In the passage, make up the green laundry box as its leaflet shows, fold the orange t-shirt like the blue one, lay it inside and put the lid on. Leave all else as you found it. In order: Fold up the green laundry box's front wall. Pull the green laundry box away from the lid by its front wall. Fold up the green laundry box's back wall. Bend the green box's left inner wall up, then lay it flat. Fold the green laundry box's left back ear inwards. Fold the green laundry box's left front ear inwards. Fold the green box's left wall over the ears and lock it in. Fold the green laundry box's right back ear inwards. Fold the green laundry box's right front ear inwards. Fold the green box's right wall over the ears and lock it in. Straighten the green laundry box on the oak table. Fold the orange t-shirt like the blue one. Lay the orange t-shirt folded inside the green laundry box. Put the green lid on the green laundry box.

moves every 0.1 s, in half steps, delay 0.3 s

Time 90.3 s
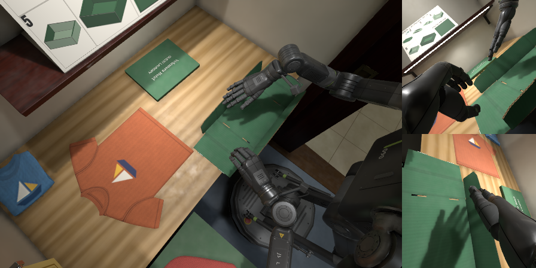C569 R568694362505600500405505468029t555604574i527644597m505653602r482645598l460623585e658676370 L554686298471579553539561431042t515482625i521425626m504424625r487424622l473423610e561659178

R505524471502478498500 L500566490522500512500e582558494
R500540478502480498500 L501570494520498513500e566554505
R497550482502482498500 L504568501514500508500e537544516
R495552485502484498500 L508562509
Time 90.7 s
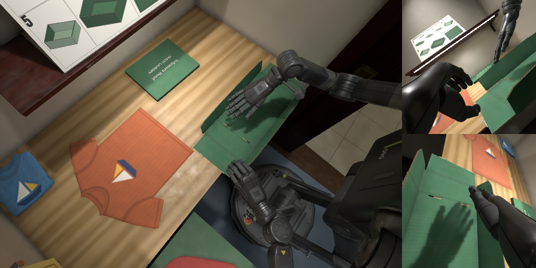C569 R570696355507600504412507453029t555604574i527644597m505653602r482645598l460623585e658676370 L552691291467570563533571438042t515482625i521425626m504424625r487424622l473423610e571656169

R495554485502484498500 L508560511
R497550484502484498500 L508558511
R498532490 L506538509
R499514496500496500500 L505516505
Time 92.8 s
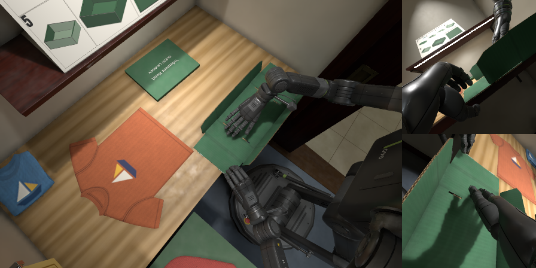C569 R570712348508599507424511436029t555604574i527644597m505653602r482645598l460623585e657679366 L553713292463562570529579446042t515482625i521425626m504424625r487424622l473423610e581669175

R500510502
R500508502
R500508502
R500508502
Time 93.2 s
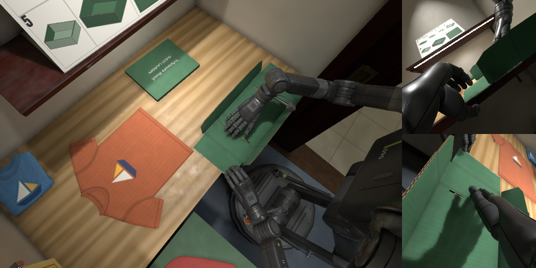C569 R570713348508599507424511436029t555604574i527644597m505653602r482645598l460623585e657679366 L553713292463562570529579446042t515482625i521425626m504424625r487424622l473423610e581669175

R500508502
R498508502
R500510502
R500510502500498498500
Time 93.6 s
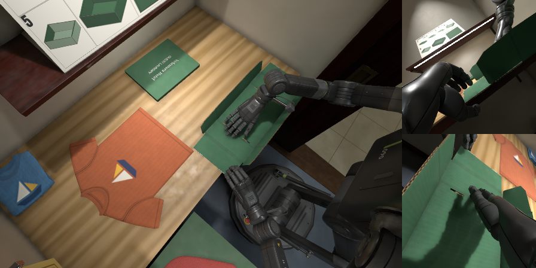C569 R570715348508599507424511436030t555604574i527644597m505653602r482645598l460623585e657679365 L553713292463562570529579446042t515482625i521425626m504424625r487424622l473423610e581669175

R500512502500498498500m499499501
R498512502
R500514502m499497503
R500512502
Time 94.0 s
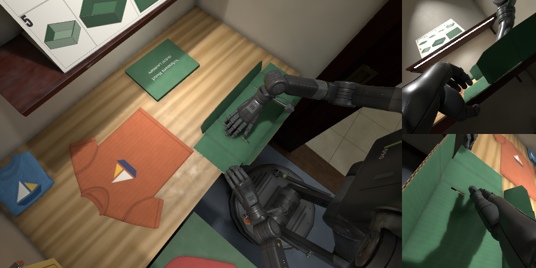C569 R570716348507600506424510436031t555604574i527644597m505655600r482645598l460623585e658680365 L553713292463562570529579446042t515482625i521425626m504424625r487424622l473423610e581669175

Rr500497503
R500510502i500501499m499497504r500497502
Ri500500499m499497505r500498501
Ri500499500m499496505r500500499
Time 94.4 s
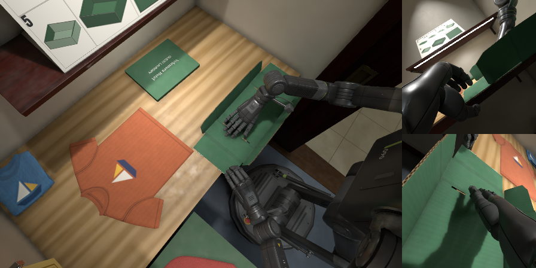C569 R569717348506600505424508435031t555604574i527644597m505656598r482645597l460623585e658680365 L554713292463562570529579446042t515482625i521425626m504424625r487424622l473423610e581669175

Rm499494508
R502512500m499492509r500499501
R502518502r500499501
R502522502m499491510
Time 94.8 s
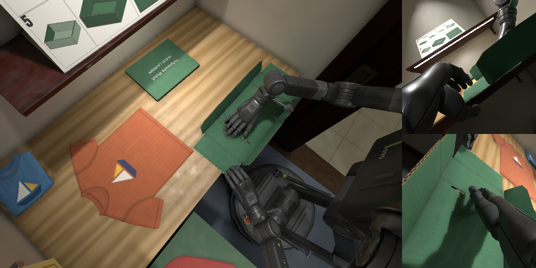C569 R569718348505600505424508435031t555604574i527643596m504657598r482644597l460623585e658680365 L554713292463562570529579446042t515482625i521425626m504424625r487424622l473423610e581669175

R502524502i500499501r500499501
R502524502r500499501
R502524502i500499502m499490511
R502526502m499489512
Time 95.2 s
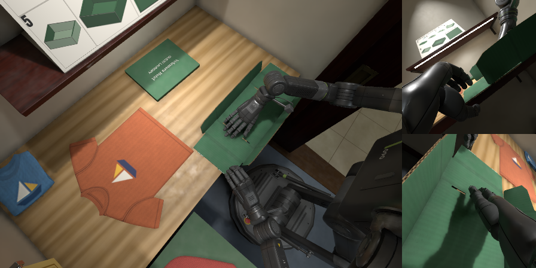C569 R569718348504600505424506435031t555604574i527643596m505657597r482644597l460623585e659680364 L554713292463562570529579446042t515482625i521425626m504424625r487424622l473423610e581669175

R504526501m499488513r500500501
Ri500500501r499500501
hold
Rm498487514
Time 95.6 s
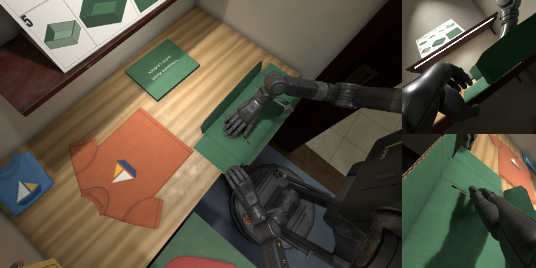C569 R569719348502600503424504435032t555604574i527644596m505657597r483645597l460623585e659681364 L554713292463562570529579446042t515482625i521425626m504424625r487424622l473423610e581669175

Ri500497503m498486515
Ri500496504
R502524502i500497503m498485516 L496502503
R504526501i500499501m498484516 L491506510
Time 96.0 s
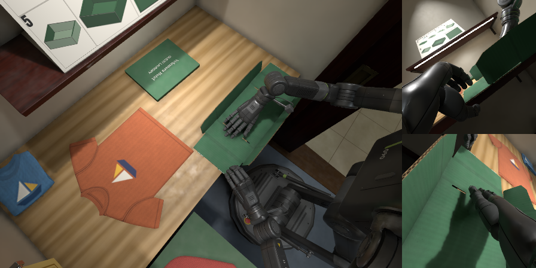C569 R569719348501600503424503435032t555604574i527645596m505657597r483646597l460623585e660681364 L554713292463562570529579446042t515482625i521425626m504424625r487424622l473423610e581669175

R504528501m498484517 L487510516
R504528501m498483517 L483512519
Ri500498502r500499502 L481512519
R504528501m498481518 L481506519
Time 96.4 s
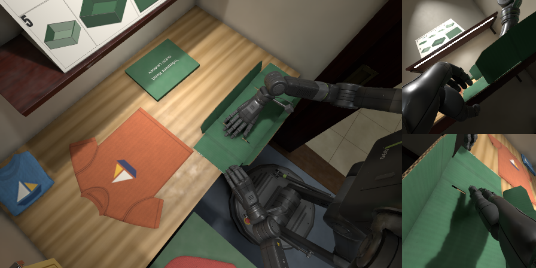C569 R569719348501600503424502435032t555604574i527644596m505657598r482645597l460623585e660681364 L553714293463562570529579446042t515482625i521425626m504424625r487424622l473423610e581670176

Rm498481519r499499501 L481502519
Rr500496504 L479500520
R506530501m498481519r500495505 L481498517
Rm497479520r499500500 L488488512
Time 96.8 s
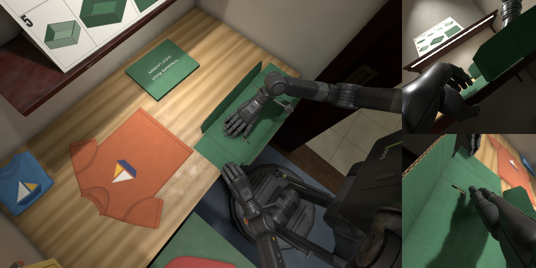C569 R568719348500600502424502435031t555604574i527644596m505656598r482645597l460623585e660681364 L550715297463561570529579446042t515482625i521425626m504424625r487424622l473423610e580673179

R507532503i499499502m497479519 L495482505
Rr500501498 L498478502
Ri499499501m497478519 L496478501
Ri499500500m497477520r500500498 L494478501500504500500
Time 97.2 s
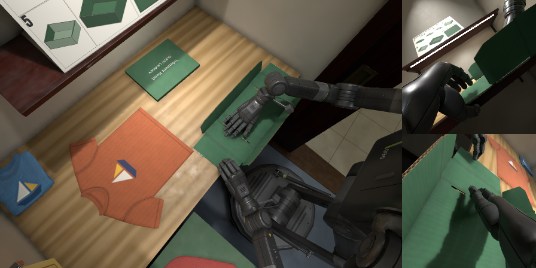C569 R568719348499600502424501435030t555604574i527643597m505655600r482644599l460623585e660681364 L547714299463562570529579446042t515482625i521425626m504424625r487424622l473423610e579674181

Rr500500498 L492478499500510500500t499499500
Ri500499501r500501497 L490476500500512500500
Ri500499500m497477520r500501497 L492476501500514500500t499498499
Rm497476521r500501496 L495478505500516500500
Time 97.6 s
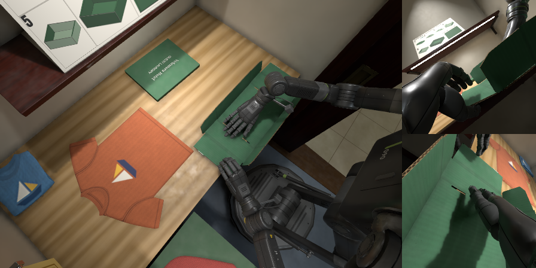C569 R568719348499600502424500435030t555604574i526643597m505655600r482644599l460623585e660681364 L547710299464562570528579445043t516483625i521425626m504424625r487424622l473423610e579673180

Rr500502495 L495480509500520500500
Ri500498502m497475521r500502495 L496480511500520500500t498497500
Rm497474522r500501499 L496480511498522500500
Rr500498503 L498480513498522500500t499496500
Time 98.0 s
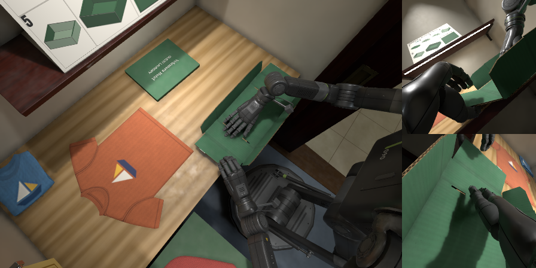C569 R568719348499600502424501435030t555604574i526643597m505655600r482645598l460623585e660681364 L547706299471561574522579443044t516483624i521425626m504424625r487424622l473423610e572668178

Rm498473523 L498480514498522500500t499495500
Ri501498503r500499502 L499482516498522498500
Rm498472523r500500501 L499482518498524498500t500494500
Ri501499502 L499484520496522499500e445460524
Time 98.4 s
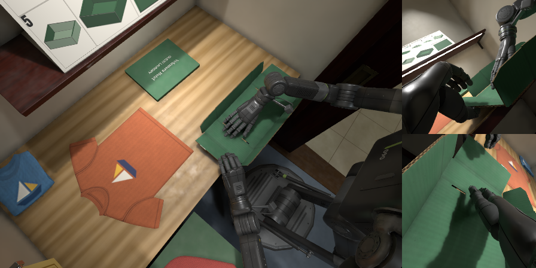C569 R568719348499600502424501435030t555604574i526643597m504655599r482645596l460623585e660681364 L547702301482562577513579440044t514484624i521425626m504424625r487424622l473423610e562661179

Ri501500501m498472524 L500484522496520499500t501493499e442456530
Ri501500500 L499486520498518498500t501493499e439450535
Ri501500500 L501488520500518500500t502492499e440446541
Rm499472523 L501490518498516500500e441442547
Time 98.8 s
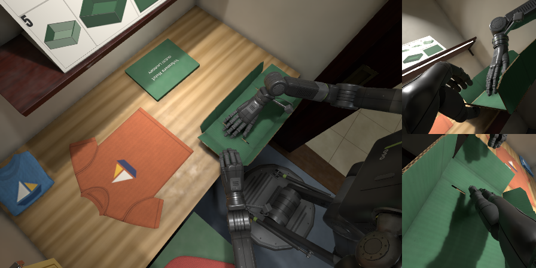C569 R568719348499600502424501435030t555604574i527643598m504655600r482644598l460623585e660681364 L548699304494563577504577437044t514484625i521425626m504424625r487424622l473423610e552654182

L502488524496516499500e442442554
Rr500501500 L502490526496514499500e443438560
Ri500501498m498472522 L505490528496514499500e443434573
L502492524494514501500e450430575
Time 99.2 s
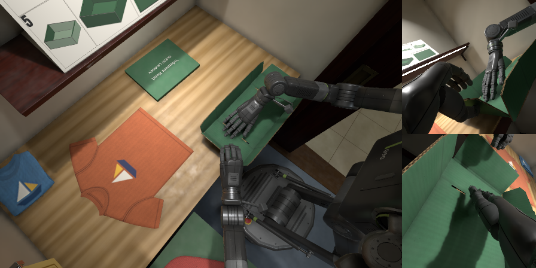C569 R568719348499600502424500435030t555604574i527643598m504655601r482644598l460623585e660681364 L548697307503564577497577436042t515482624i521425626m504424625r487424622l473423610e541644190

Rm498471523r500500499 L502494526492514501500e460438574
Ri500502497r500499500 L504494526494512501500t501495499e469446570
Ri500502497 L507496527494510501500e474450573
Ri500502496m499471523 L504496524494508501500e480452570
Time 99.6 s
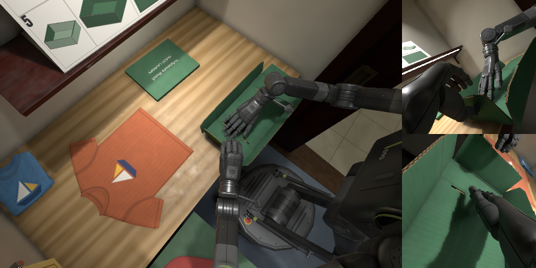C569 R568719348499600502424500435029t555604574i527642599m504654601r482645598l460623585e660681364 L549695311510567574491575434041t515480624i521425626m504424625r487424622l473423610e530631203

Ri500502496r500501500 Lt501497500
Ri500502496m499470523
Ri500503495 Lt501498500
Ri500503494
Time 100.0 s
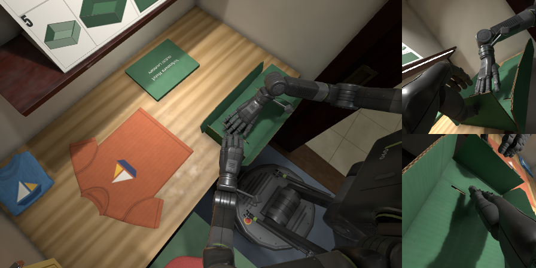C569 R568719348499600502424500435029t555604574i527642598m504654601r482644597l460623585e660681364 L550694314514569571486572432040t515479624i521425626m504424625r487424622l473423610e525621216

Ri500504493 Lt500499500
L502502512t500500501
Ri500502497 L505502519496498501500e500510502
L506504525496496501500e500514500
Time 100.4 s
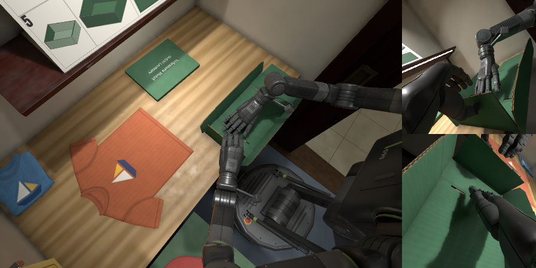C569 R568719348499600502424500435030t555604574i527644597m504654601r482645597l460623585e660681364 L550694315514570570486572432039t515479624i521425626m504424625r487424622l473423610e525620218

Ri501501498 L506504525496496501500t500500499e502520500
Ri501501498 L506504525496496501500t500500499e502522502
L506504525494494501500e502520500
Ri500500499 L506506523494494501500e502522502
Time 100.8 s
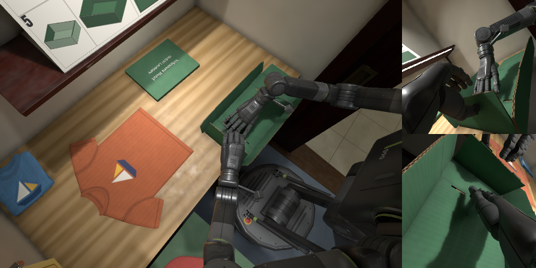C569 R568719348499600502424500435030t555604574i526644597m504654601r482645598l460623585e660681364 L551695317513571569487570430041t515481625i521425626m504424625r487424622l473423610e525621218

L506506523496494501500e502522502
Ri500501498 L509510527496494501500t501498500e503528504
Rm499471523 L513514530496492501500e505538505
Ri500502497 L513518528494492501500t501497500e506538509
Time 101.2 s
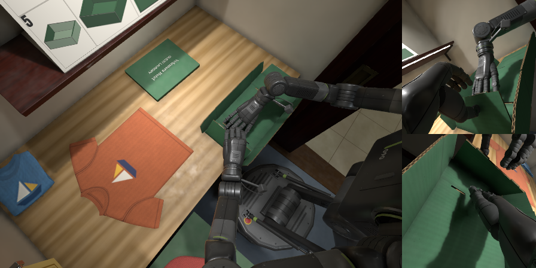C569 R568719348499600502424500435029t555604574i527642598m504654601r482645598l460623585e660681364 L553696321510574567489568427043t515483624i521425626m504424625r487424622l473423610e525625218

L510516525496492501500e504530511
Ri500502496 L505512517e502518510
Ri500502496m499471523 Le501508504
Ri500502496
